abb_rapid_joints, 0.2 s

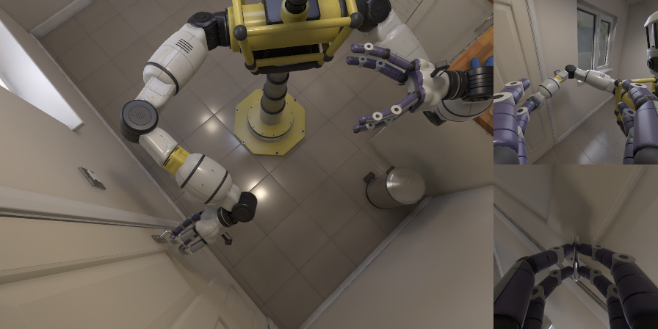R joints 109 32 -119 89 -122 108 -86, 851 -548 1001, 25 -83 -50, 61 -27 75, 10, tips 29 -18 234, 29 18 234, -29 17 234, -29 -18 234. L joints 66 34 -15 116 -56 70 -104, 482 112 1436, -12 -99 -7, -99 13 -4, 202, tips 29 117 235, 29 -117 234, -29 -117 234, -29 117 234. Torso joints 559. Camera 870 -264 2232, -24 2 -97, 12 99 -1
T_ROB_R: MoveAbsJ [108.8,31.8,-119.1,89.2,-122.2,107.5,-86.3], vmax, fine, tool0;
T_ROB_R: g_MoveTo 9.7;
T_ROB_R: Set_thumb [29.5,-17.7,233.7];
T_ROB_R: Set_index [29.5,17.6,234.0];
T_ROB_R: Set_middle [-29.5,16.8,234.0];
T_ROB_R: Set_ring [-29.5,-17.9,233.7];
T_ROB_L: MoveAbsJ [66.5,34.1,-14.7,115.9,-56.0,69.5,-104.0], vmax, fine, tool0;
T_ROB_L: g_MoveTo 201.7;
T_ROB_L: Set_thumb [29.5,116.9,234.5];
T_ROB_L: Set_index [29.5,-116.9,234.5];
T_ROB_L: Set_middle [-29.5,-116.9,234.5];
T_ROB_L: Set_ring [-29.5,116.9,234.5];
Set_torso [559.4];

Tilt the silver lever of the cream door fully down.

T_ROB_R: MoveAbsJ [107.9,28.2,-122.0,85.1,-120.4,109.9,-92.4], vmax, fine, tool0;
T_ROB_R: g_MoveTo 0.0;
T_ROB_R: Set_thumb [29.5,-2.9,227.3];
T_ROB_R: Set_index [29.5,-5.6,223.6];
T_ROB_R: Set_middle [-29.5,-6.2,223.6];
T_ROB_R: Set_ring [-29.5,4.5,223.4];
T_ROB_L: MoveAbsJ [66.2,34.2,-14.6,116.1,-56.0,69.4,-104.0], vmax, fine, tool0;
Set_torso [560.5];
